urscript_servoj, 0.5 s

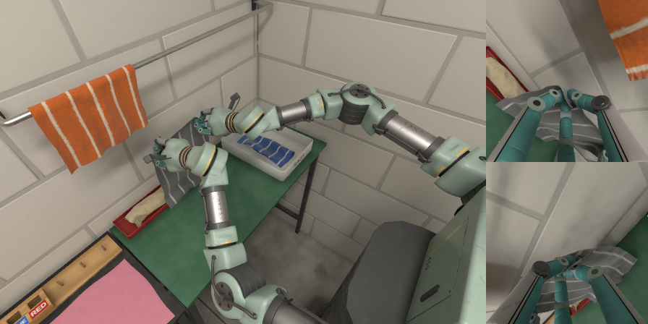R joints 99 18 -102 73 50 -62 -82, 810 -103 1104, 93 0 -38, -38 0 -93, 6, tips 0 5 144, -14 7 137, -11 -7 144. L joints 68 4 -38 70 26 -80 -121, 810 75 1103, 93 0 -37, 37 0 93, 0, tips 0 8 148, 5 -4 147, -5 -5 148. Torso joints 350. Base. Camera 260 355 1625, 44 -54 -72, -79 -61 -3
servoj([1.7236, 0.3223, -1.7814, 1.2678, 0.8759, -1.0878, -1.4321]) # right
rq_move(244) # right
set_thumb([0.000, 0.005, 0.144]) # right
set_index([-0.014, 0.007, 0.137]) # right
set_middle([-0.011, -0.007, 0.144]) # right
servoj([1.1883, 0.0646, -0.6604, 1.2294, 0.4491, -1.3980, -2.1055]) # left
rq_move(255) # left
set_thumb([0.000, 0.008, 0.148]) # left
set_index([0.005, -0.004, 0.147]) # left
set_middle([-0.005, -0.005, 0.148]) # left
set_torso([0.350])
set_base([0.000, 0.000, 0.0000])

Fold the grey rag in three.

servoj([1.6831, 0.3961, -1.7776, 1.4912, 0.7925, -1.2419, -1.2566]) # right
rq_move(173) # right
set_thumb([0.000, 0.029, 0.123]) # right
set_index([-0.027, -0.016, 0.116]) # right
set_middle([0.028, -0.016, 0.111]) # right
servoj([1.0527, 0.0944, -0.6439, 1.4518, 0.4157, -1.5019, -2.0543]) # left
rq_move(162) # left
set_thumb([0.000, -0.028, 0.121]) # left
set_index([-0.031, 0.018, 0.108]) # left
set_middle([0.033, 0.020, 0.106]) # left
set_torso([0.348])
set_base([0.000, 0.000, 0.0004])
